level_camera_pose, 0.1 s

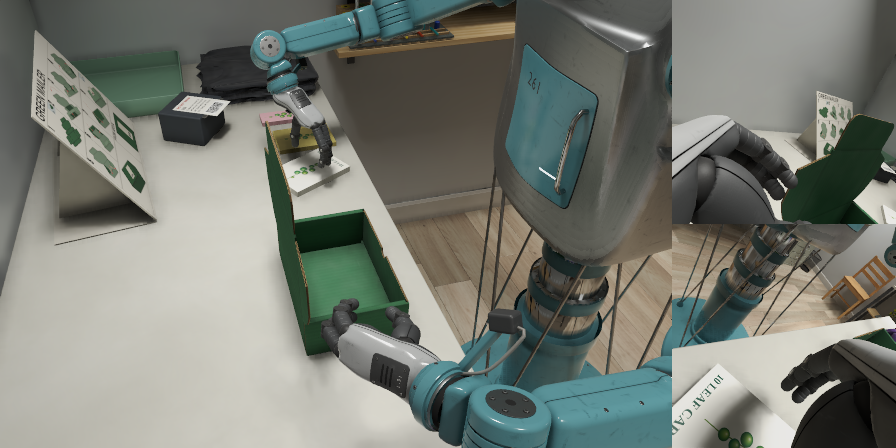R -63 659 1079, 0 100 0, 66 0 -75, 85, tips 15 -4 124, 21 97 125, 4 96 125. L 35 500 465, 1 38 92, 100 8 -5, 31, tips 15 -24 124, 21 -69 125, 4 -70 125. Base. Camera 722, -1 62 78, 100 1 0
R484665520500600500566500425085t500500500i500500500m500500500 L509625366501538592600508495031t500500500i500500500m500500500 B500500500

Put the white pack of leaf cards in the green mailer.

R484666521500600500566500425096t500484494i500517494m500520495
